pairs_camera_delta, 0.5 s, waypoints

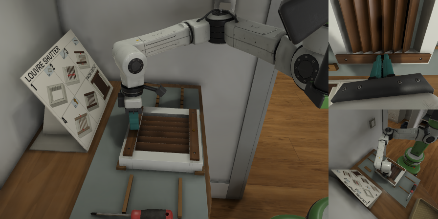R -99 49 901, -2 83 56, 11 56 -82, 8. Base. Camera 617, 2 -83 -56

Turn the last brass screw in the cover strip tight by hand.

position x=+0 y=+0 z=+0 rotation rx=-0.7 ry=+23.9 rz=+16.0 grip=-8 | base forward=+0 left=+0 turn_left=+0.0
